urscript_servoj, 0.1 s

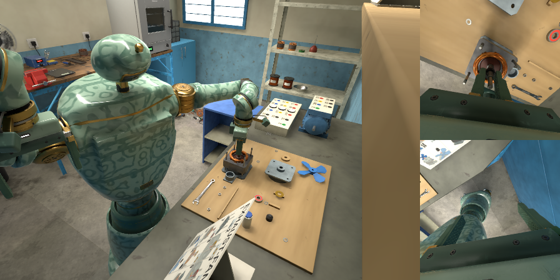R joints 154 64 -93 122 -105 147 -172, 318 -278 316, 0 0 -100, 0 -100 0, 110. L joints 93 78 -68 136 -126 125 45, 359 317 111, 0 0 -100, 51 -86 0, 19. Torso joints 239. Base. Camera 778 -272 633, -59 59 -56, 69 72 3
servoj([2.6853, 1.1107, -1.6190, 2.1344, -1.8278, 2.5731, -3.0069]) # right
rq_move(0) # right
servoj([1.6231, 1.3676, -1.1827, 2.3804, -2.1982, 2.1892, 0.7837]) # left
rq_move(211) # left
set_torso([0.239])
set_base([0.000, 0.000, 0.0000])

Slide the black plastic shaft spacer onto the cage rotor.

servoj([1.5876, 1.3755, -1.1916, 2.3889, -2.2066, 2.1434, 0.8075]) # left
rq_move(221) # left
set_base([0.000, 0.000, 0.0001])
